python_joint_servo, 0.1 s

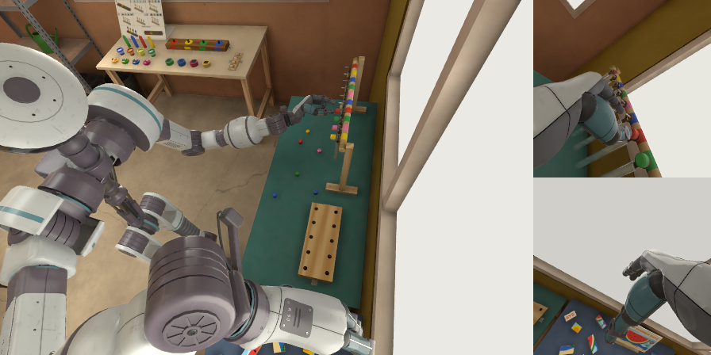R joints 112 49 -66 95 -105 96 -138, 709 -264 745, 0 0 -100, 100 0 0, 119, tips 21 -14 152, 30 130 154, 6 130 155. L joints 2 26 21 106 -31 -31 145, 634 651 328, 100 1 -1, 1 -100 0, 17, tips 22 -32 153, 23 -84 155, 9 -54 92. Torso joints 561. Base. Camera 717 -313 1253, -24 50 -83, 96 26 -13
right.servo_j([1.952, 0.858, -1.157, 1.656, -1.833, 1.677, -2.415])
right.gripper.move(0.119)
right.move_thumb(0.021, -0.014, 0.152)
right.move_index(0.030, 0.130, 0.154)
right.move_middle(0.006, 0.130, 0.155)
left.servo_j([0.032, 0.459, 0.364, 1.857, -0.535, -0.548, 2.529])
left.gripper.move(0.017)
left.move_thumb(0.022, -0.032, 0.153)
left.move_index(0.023, -0.084, 0.155)
left.move_middle(0.009, -0.054, 0.092)
torso.move(0.561)
base.move(0.000, 0.000, 0.000)

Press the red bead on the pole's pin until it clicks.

right.servo_j([1.952, 0.858, -1.157, 1.655, -1.833, 1.677, -2.416])
left.servo_j([0.051, 0.469, 0.352, 1.834, -0.544, -0.549, 2.542])
left.gripper.move(0.018)
left.move_thumb(0.022, -0.031, 0.154)
left.move_index(0.023, -0.085, 0.155)
left.move_middle(0.009, -0.055, 0.092)
